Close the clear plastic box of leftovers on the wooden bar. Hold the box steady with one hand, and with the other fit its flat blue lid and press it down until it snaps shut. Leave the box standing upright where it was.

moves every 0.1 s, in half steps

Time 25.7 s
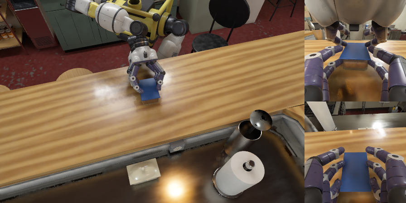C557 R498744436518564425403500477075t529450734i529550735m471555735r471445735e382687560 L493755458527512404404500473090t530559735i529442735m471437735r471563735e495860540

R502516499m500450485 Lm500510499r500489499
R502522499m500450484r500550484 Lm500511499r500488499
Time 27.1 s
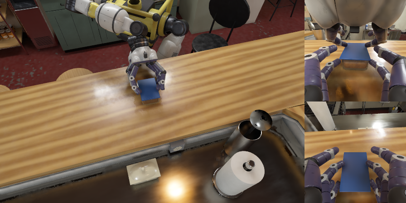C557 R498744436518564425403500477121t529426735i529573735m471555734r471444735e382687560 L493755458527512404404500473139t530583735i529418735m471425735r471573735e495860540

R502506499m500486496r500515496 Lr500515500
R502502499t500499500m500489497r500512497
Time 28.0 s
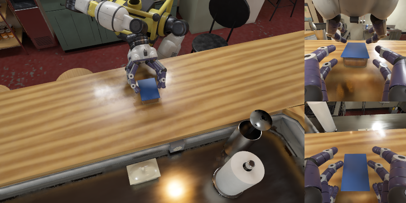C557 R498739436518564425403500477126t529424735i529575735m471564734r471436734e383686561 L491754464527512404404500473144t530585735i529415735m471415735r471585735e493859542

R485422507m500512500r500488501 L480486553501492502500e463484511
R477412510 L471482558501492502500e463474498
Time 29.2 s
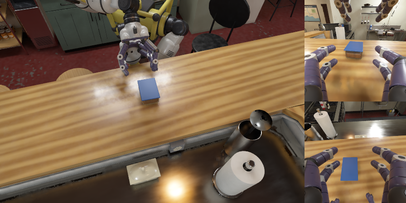C557 R486709441517564425403500478126t529424735i529575735m471576734r471424735e376676569 L481748483535512407406500465144t530585735i529415735m471415735r471585735e482848536

hold
hold
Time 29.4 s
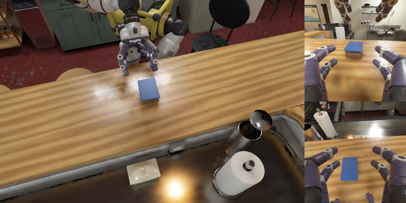C557 R486709441517564425403500478126t529424735i529575735m471576734r471424735e376676569 L481748483535512407406500465144t530585735i529415735m471415735r471585735e482848536

hold
hold
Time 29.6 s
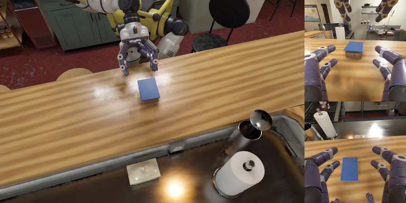C557 R486709441517564425403500478126t529424735i529575735m471576734r471424735e376676569 L481748483535512407406500465144t530585735i529415735m471415735r471585735e482848536

hold
hold
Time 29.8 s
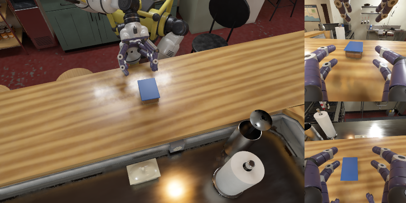C557 R486709441517564425403500478126t529424735i529575735m471576734r471424735e376676569 L481748483535512407406500465144t530585735i529415735m471415735r471585735e482848536

hold
hold
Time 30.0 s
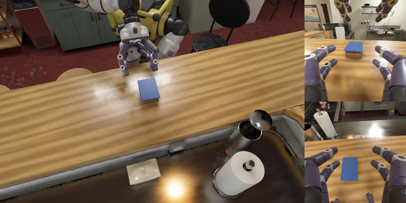C557 R486709441517564425403500478126t529424735i529575735m471576734r471424735e376676569 L481748483535512407406500465144t530585735i529415735m471415735r471585735e482848536

done
